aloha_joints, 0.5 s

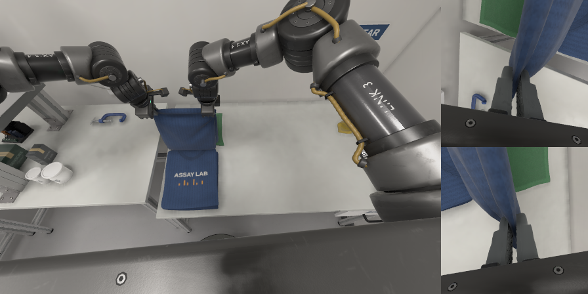R joints 105 -6 -121 78 -59 -7 -91, 645 -2 1098, 46 -2 -89, 89 -5 46, 7. L joints 100 30 -111 95 -60 -17 61, 656 224 1100, 47 -2 -88, -88 4 -47, 7. Torso joints 885. Base. Head -5 55. Camera 123 -6 1570, 57 -5 -82, -9 -100 0
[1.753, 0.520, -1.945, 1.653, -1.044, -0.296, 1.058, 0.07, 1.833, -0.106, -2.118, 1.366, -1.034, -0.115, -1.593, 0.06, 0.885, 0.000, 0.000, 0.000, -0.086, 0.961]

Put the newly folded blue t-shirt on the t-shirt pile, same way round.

[1.688, 0.578, -1.961, 1.850, -1.049, -0.447, 1.169, 0.04, 1.784, -0.108, -2.117, 1.553, -1.068, -0.256, -1.428, 0.04, 0.885, 0.000, 0.000, 0.000, -0.084, 0.960]
